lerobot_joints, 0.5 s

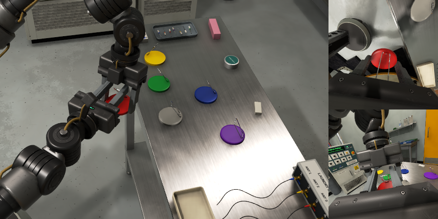R joints 85 -8 -80 81 -10 2 -96, 471 340 198, -3 100 -1, 100 3 0, 33. L joints -33 133 47 106 -70 43 58, 470 347 140, 0 -25 -97, 100 4 -1, 68. Torso joints 555. Camera 922 -295 948, -31 61 -73, 87 50 5
{"right_j1.pos": 85.4, "right_j2.pos": -8.5, "right_j3.pos": -80.3, "right_j4.pos": 80.7, "right_j5.pos": -10.2, "right_j6.pos": 2.4, "right_j7.pos": -96.2, "right_grip.pos": 30, "left_j1.pos": -33.5, "left_j2.pos": 132.6, "left_j3.pos": 47.1, "left_j4.pos": 106.2, "left_j5.pos": -69.8, "left_j6.pos": 43.1, "left_j7.pos": 57.6, "left_grip.pos": 62, "t1.pos": 555.4}

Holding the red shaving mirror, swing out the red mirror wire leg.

{"right_j1.pos": 85.6, "right_j2.pos": -2.7, "right_j3.pos": -81.5, "right_j4.pos": 87.5, "right_j5.pos": -9.6, "right_j6.pos": 1.5, "right_j7.pos": -94.9, "right_grip.pos": 30, "left_j1.pos": -34.2, "left_j2.pos": 133.2, "left_j3.pos": 47.0, "left_j4.pos": 105.0, "left_j5.pos": -69.6, "left_j6.pos": 42.7, "left_j7.pos": 58.1, "left_grip.pos": 53, "t1.pos": 554.9}
